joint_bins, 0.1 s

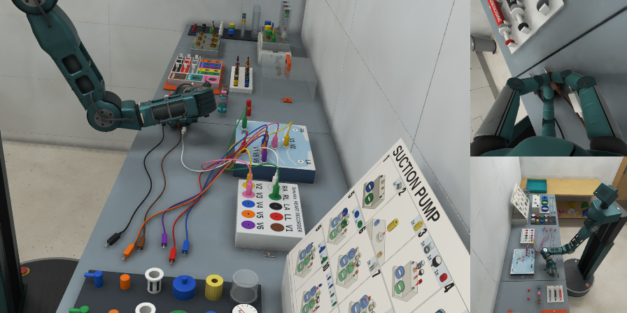R joints 2 19 86 80 -108 101, 444 172 20, -13 57 -81, 18 -79 -59, 8, tips 0 -7 151, 13 7 152, -13 8 151. Torso joints 628. Base. Camera 242 -1289 705, 23 85 -48, 97 -22 9

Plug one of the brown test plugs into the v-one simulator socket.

128 129 132 129 127 133 0 128 128 128 127 127 128 130 128 128 128 128 128 128
